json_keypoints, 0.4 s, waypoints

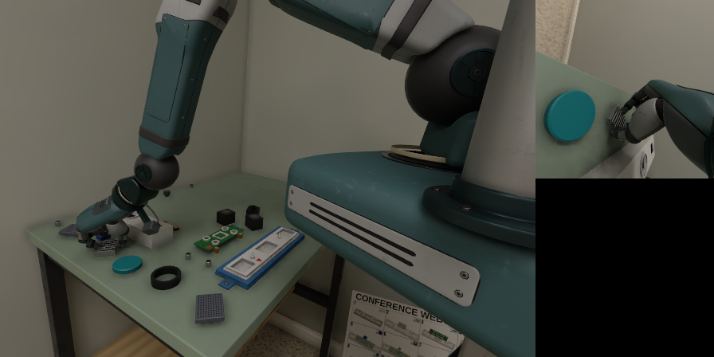R 509 366 817, 46 -14 -88, 30 96 0, 17, tips 15 23 124, 16 68 125, 6 44 70. Base. Camera -107 387 1133, 79 -55 -26, -55 -83 8
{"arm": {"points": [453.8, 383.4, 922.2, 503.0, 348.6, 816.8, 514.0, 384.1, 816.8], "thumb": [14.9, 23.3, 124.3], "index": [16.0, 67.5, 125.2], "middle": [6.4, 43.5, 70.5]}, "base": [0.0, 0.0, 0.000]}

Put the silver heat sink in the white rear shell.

{"arm": {"points": [468.3, 384.2, 929.1, 503.6, 355.8, 817.4, 513.2, 376.8, 817.5], "thumb": [15.2, 33.9, 122.3], "index": [17.1, 58.4, 122.9], "middle": [6.5, 43.6, 66.4]}}
